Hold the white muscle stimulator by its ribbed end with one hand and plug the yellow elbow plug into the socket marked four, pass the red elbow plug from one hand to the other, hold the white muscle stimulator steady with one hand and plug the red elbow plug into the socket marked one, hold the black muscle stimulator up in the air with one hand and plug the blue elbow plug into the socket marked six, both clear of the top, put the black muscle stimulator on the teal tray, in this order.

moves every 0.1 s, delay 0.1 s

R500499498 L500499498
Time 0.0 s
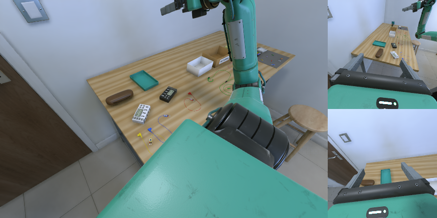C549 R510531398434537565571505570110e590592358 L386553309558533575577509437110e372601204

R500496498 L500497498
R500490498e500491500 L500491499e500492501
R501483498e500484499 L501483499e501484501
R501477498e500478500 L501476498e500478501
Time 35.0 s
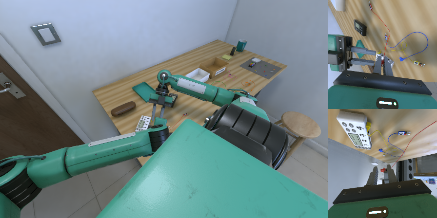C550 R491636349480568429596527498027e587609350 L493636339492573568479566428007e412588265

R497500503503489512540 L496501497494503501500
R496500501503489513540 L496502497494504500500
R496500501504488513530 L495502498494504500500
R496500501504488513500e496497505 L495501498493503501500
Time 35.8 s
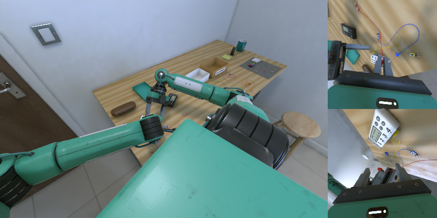C550 R487637352479566428573559534076e584608353 L489638338497584554469550419007e409584265

R496500501504488513500 L496501497494504500500
R496500501504488513500e495497505 L496501497494503501500
R496500501503488513500e497493506 L495501498494503501500
R497500502503488513500 L496501498494504501500
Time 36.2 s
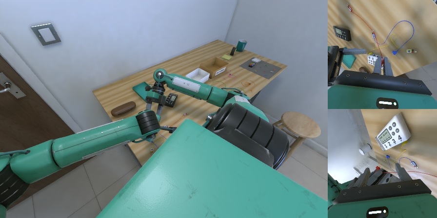C550 R485637353479566428552570549076e582610353 L488640337499589545465542416007e408582265

R496500501503489513500 L496501497494504501500
R496500501504489514500 L495501497494504501500
R496500502504488514500 L495501497494503501500
R496500501503488513500e494498505 L496501497493503501500
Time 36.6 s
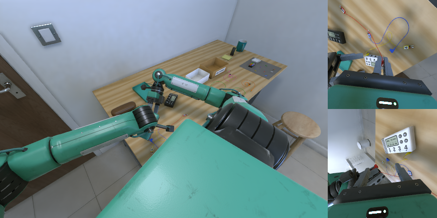C550 R484638354479565427527575560076e580611353 L485641336500593536459533415007e408581265

R496500501503488513500e496494507 L496501497493504501500
R497500502504488513500 L495501497494504501500
R496500501504488513500 L495501497494504500500
R496500501504488513500 L495501497494504500500
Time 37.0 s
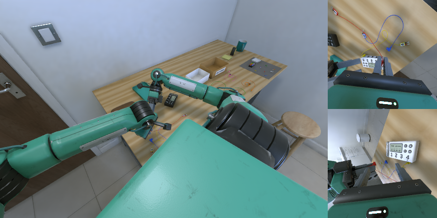C550 R482638355480565427499575566076e577610355 L483642335501596526454524415007e408580265

R496500501503489513500e495500503 L495501497494503501500
R496500502503489513500e497494506 L496501497494503501500
R497500502504488513500e495498504 L496501497494504501500
R497500501504488513500 L495501497494504501500
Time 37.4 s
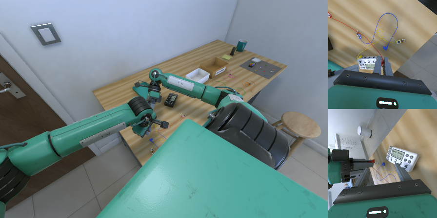C550 R480639356480564426472568567076e575610356 L481642335501599517449515415007e409579266

R496500501503488513500 L495500497494503501500
R496500502503489513500e493502502 L495500497494503501500
R496500501503489513500e496494505 L495501497494504501500
R496500501504488513500e495496505 L496503497494503501500
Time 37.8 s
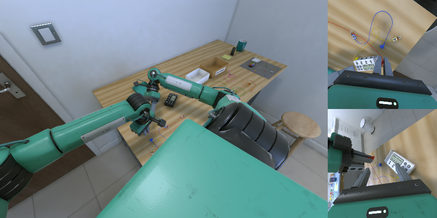C550 R478639358480564426447557563076e573611356 L479643334501600507444506417007e410579267

R496500501504488514500 L496504498496502500500
R496500501503488514500 L496506499497502500500
R497500502503488513500 L496507500
R497500501504488513500e494496505 L497508500
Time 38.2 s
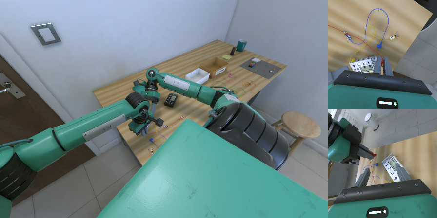C550 R476640359481563425425540553076e570611358 L477646334501600501441501419007e412579267

R496500501504489513500e496492506 L497508500
R496500502504489513500 L498506500
R496501501503488513500 L499504500
R496501501503488513500
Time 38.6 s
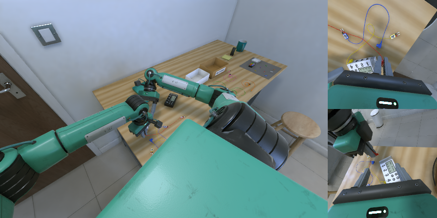C550 R475641360482564425410521539076e568610359 L476649334500600501442501419007e412581267

R497502501504489512500
R497505499503491510500
R497509497502494508500
R498514495501496504500
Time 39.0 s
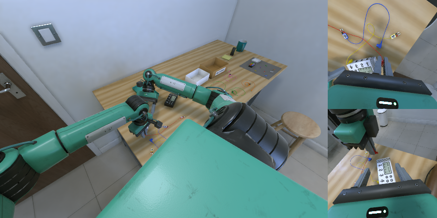C550 R473643360483564425403503525076e566613358 L476650334500600501441501419007e412582267

R499515494
R499512494500500501500
R499508495
R500503497501500500500
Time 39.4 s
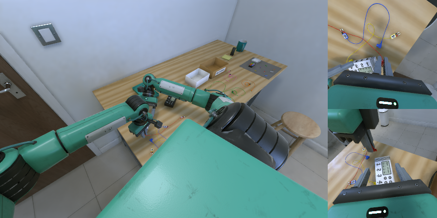C550 R472649358483564425403500523076e565615357 L476650334500600501441501419007e412582267

hold
R500499499
hold
R500499499500500500492
R500500499
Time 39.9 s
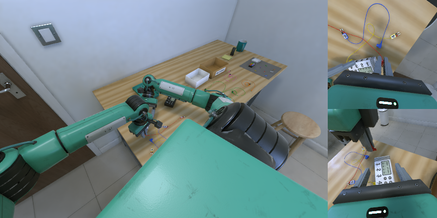C550 R472650358483564425403500523076e565616356 L476650335500600501441501419007e412582267

R500502498
R500504498
R500505498
R499507499501500499500
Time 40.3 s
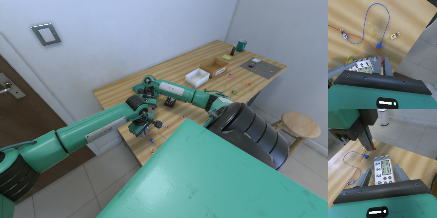C550 R472651358483564425403500522068e565616356 L476650335500600501441501419007e412582267

R499508499
R500507499
R501507498
R500505498
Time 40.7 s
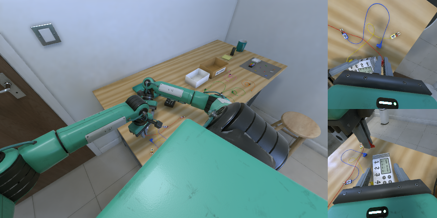C550 R472655358484565426403501522068e564617356 L476650335500600501441501419007e412582267

R500502499
R500500499
hold
R500499499500500500460
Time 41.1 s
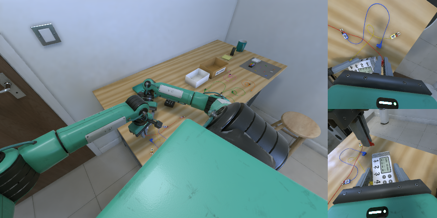C550 R472656358484565426403501522068e564617355 L476650335500600501441501419007e412582267

R500499499500500500460
R500499498500500501460
R500499498500500501490
R500499498500500500490
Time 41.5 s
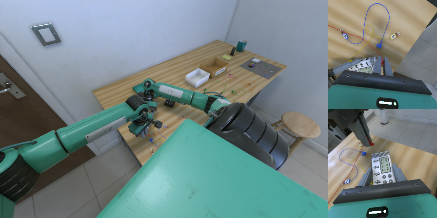C550 R472656358483565426403501522060e564617355 L476650335500600501441501419007e412582267

R500499498500500500490
hold
R499499498500502500500
R498498496500505500500
R496497493500508500500
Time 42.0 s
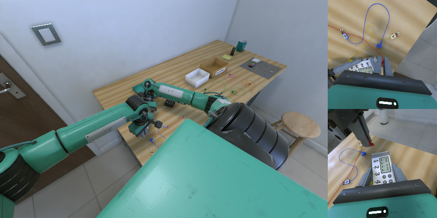C550 R472656358483565426403501524060e564617355 L476650335500600501441501419007e412582267

R493496491500512500500
R491497489500516500500
R492498488500517500500
R492499489500516500500 L500501499
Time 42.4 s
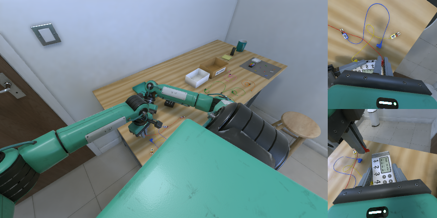C550 R469656354470565430409501540060e570618353 L476650334500600501441501419007e412582267

R493499491500513500500 L499504499499501500500
R496500493500509501500 L498507499
R498500496500505501500 L498510500
L497511500499500500500
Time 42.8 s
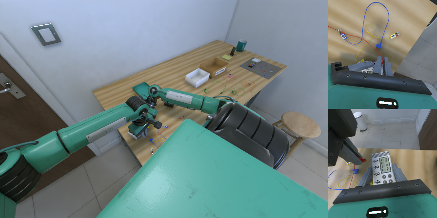C550 R466656351456565438418501558060e576618349 L476652335501600500441500419007e413583267

L497511500
L497508501
L497505501500501501500
L497503500
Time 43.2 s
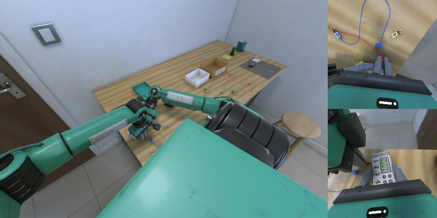C550 R466657351455565438419501559060e577618349 L474657335501600498441499419007e414585267

L498501500500500500500
hold
hold
hold
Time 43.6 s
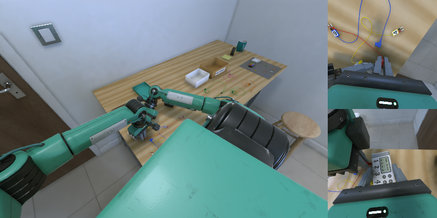C550 R466656351455565438419501559060e577618349 L473658336500600498440498420007e414585267

hold
L500499500500499500500
L499498500501498500500
L499498500
L498499501500499500500
L497499501
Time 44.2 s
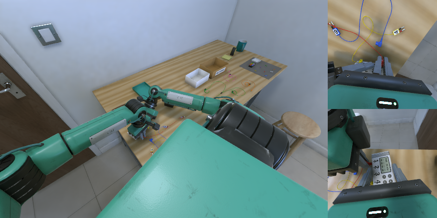C550 R466656351455565438419501559060e577618349 L473657337500600499442499419007e414585267

L498499501
L497499501
hold
hold
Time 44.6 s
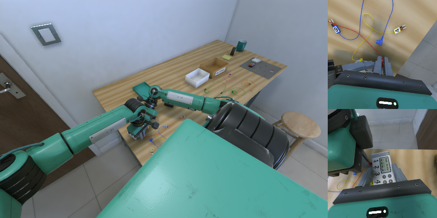C550 R465656351455565439420500559060e577618349 L472657337500600498442499418007e414585267

L498499500
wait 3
R502499497499499499500 L498499500501500501500
L497499500
R502499496499498499500 L496499501
